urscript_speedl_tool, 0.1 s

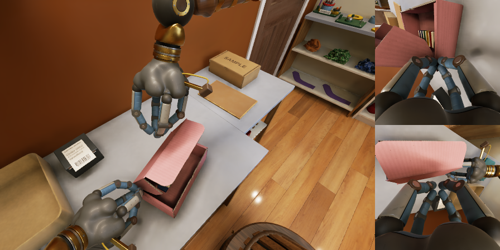R -87 365 290, -21 91 -37, -93 -30 -21, 14, tips 0 -17 179, 16 0 179, 0 17 178, -17 0 179. L -166 535 172, 36 63 69, 42 55 -72, 10, tips 0 15 179, 13 -2 178, 0 -15 179, -15 0 179. Base. Camera 623, -1 77 64, 100 1 0

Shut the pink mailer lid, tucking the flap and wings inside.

speedl(in_tool([0.060, -0.005, 0.005, -0.39, -0.14, 0.52]), a=5) # right
rq_move(211) # right
set_thumb([0.000, -0.053, -0.005]) # right
set_index([0.057, 0.000, 0.000]) # right
set_middle([0.000, 0.057, 0.000]) # right
set_ring([-0.057, 0.000, 0.000]) # right
speedl(in_tool([0.000, 0.000, 0.000, 0.00, 0.00, 0.00]), a=5) # left
rq_move(255) # left
set_thumb([0.000, 0.000, 0.000]) # left
set_index([0.000, 0.000, 0.000]) # left
set_middle([0.000, 0.000, 0.000]) # left
set_ring([0.000, 0.000, 0.000]) # left
set_base([0.000, 0.000, 0.00])
